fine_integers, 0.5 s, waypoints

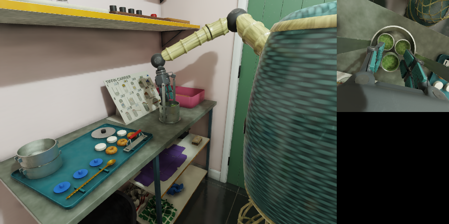R 672 -441 144, -24 2 -97, 6 100 0, 50. Base. Camera 192 504 471, 42 -83 -37, -90 -44 -3
67185,-44100,14377,-866,-28946,-144,4994,0,0,0

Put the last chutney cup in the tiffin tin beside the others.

67417,-44076,11045,-864,-28975,-154,4618,2,2,-6
